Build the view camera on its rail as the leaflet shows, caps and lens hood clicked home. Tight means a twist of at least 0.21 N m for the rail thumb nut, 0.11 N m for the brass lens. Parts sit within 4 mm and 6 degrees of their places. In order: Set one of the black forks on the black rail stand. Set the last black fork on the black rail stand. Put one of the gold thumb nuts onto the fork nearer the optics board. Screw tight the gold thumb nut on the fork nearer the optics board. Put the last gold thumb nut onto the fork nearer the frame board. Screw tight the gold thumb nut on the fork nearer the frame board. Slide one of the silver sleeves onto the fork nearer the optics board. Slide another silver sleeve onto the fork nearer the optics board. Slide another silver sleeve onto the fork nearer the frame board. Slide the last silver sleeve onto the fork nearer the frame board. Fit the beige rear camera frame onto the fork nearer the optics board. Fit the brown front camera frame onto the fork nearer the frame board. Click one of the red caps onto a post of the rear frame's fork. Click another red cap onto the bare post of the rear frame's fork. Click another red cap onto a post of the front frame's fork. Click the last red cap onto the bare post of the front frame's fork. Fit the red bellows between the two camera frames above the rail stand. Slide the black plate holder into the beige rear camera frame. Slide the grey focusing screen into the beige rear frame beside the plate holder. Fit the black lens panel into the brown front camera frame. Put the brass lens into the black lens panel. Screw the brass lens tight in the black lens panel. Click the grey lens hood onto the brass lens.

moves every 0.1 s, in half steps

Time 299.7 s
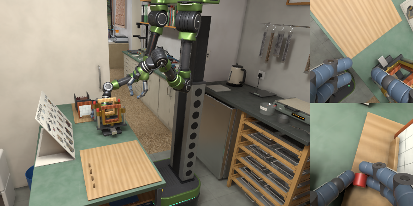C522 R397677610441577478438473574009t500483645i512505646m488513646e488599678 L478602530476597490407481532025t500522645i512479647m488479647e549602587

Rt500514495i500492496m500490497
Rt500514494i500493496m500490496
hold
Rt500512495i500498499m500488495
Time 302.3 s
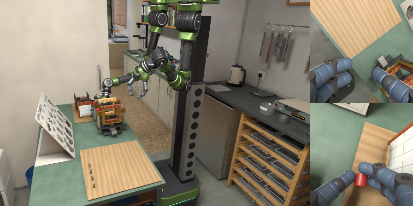C522 R397670610441577478438473574008t500484645i512505645m488513647e490599680 L478602530476597490407481532025t500522645i512479647m488479647e549602587

Rt500501501
Rt500503499i500500499m500497499
Rt500508496i500496497m500493497
Rt500514493i500493495m500490495
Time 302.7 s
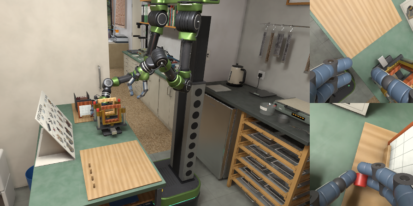C522 R397670610441577478438473574006t500485645i512504645m488513647e490599680 L478602530476597490407481532025t500522645i512479647m488479647e549602587

Rt500512495i500494497
Ri500495498m500487495
Rt500508497m500485494
hold
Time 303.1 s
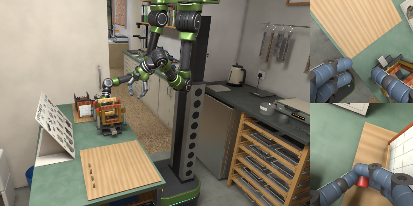C522 R397670610441577478438473574001t500488643i512498643m488514647e490599680 L478602530476597490407481532025t500522645i512479647m488479647e549602587

hold
R512496507500502500500
R524492514497506497500
R542484524495512491500
R551478529489520485500
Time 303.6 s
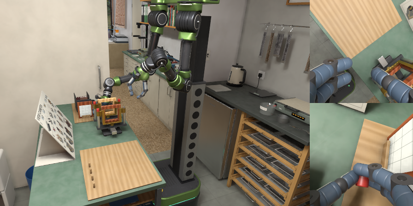C522 R400669612442578479440475576001t500488643i512498643m488514647e493600682 L478602530476597490407481532025t500522645i512479647m488479647e549602587

R549476528485530479500
R538476524483536474500
R523478518480540470500
R513480512480540468500
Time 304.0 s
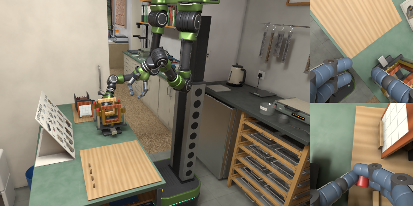C522 R407665616449584482453491588001t500488643i512498643m488514647e500601686 L478602530476597490407481532025t500522645i512479647m488479647e548602587

R508486507479540466500t500507498m500484494
R505486504479540466500
R501488503479540466500
R501490503479540468500
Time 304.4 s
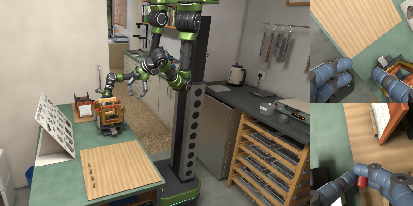C522 R408663617461590482472507596001t500487644i512498642m488513647e499601686 L478602530476597490407481532025t500522645i512479647m488479647e548602587

R500492500479538468500
R501494498477538467500t500509497
R499494497477536465500
R501496498477536465500
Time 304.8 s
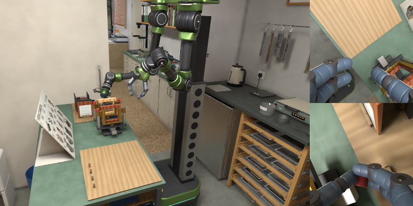C522 R408662616477594476501525597001t500487644i512498642m488513647e498601685 L478602530476597490407481532025t500522645i512479647m488479647e548602587

R502496496477536465500
R503498497477536465500
R504498495476536464500
R506500496476534464500
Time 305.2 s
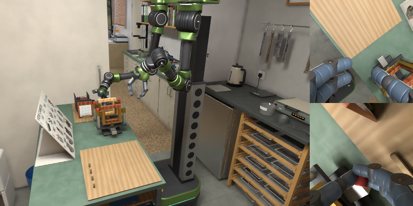C522 R409662615492594467527534590001t500488644i512498642m488513647e496601685 L478602530476597490407481532025t500522645i512479647m488479647e548602587

R507500494476534464500
R509502495476534464500
R509502495474534463500
R510504496474534463500
